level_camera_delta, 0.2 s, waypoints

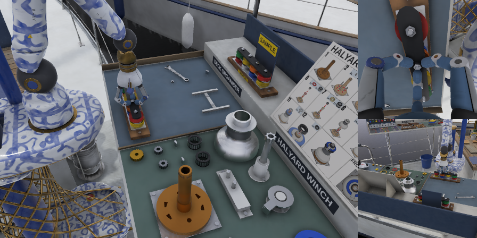R -168 644 825, 0 100 0, -93 0 36, 19, tips 0 -17 132, 15 8 132, -15 9 132. Base. Camera 1577, 1 66 75, 100 -1 0

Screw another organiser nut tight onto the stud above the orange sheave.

R500500500500507500491t500505500i496498500m504498500 B500500500
